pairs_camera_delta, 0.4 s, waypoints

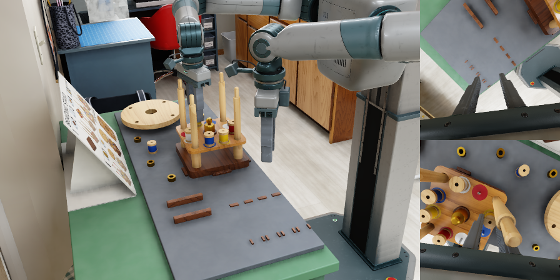R -43 -76 1424, 5 88 48, -53 -38 75, 28. L 136 26 1059, 5 88 48, 22 -48 85, 45. Base. Camera 749, -5 -88 -48

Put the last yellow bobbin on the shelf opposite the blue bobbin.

R: position x=+1 y=+1 z=+0 grip=+15 | L: position x=+0 y=+0 z=+0 | base forward=+0 left=+0 turn_left=+0.0
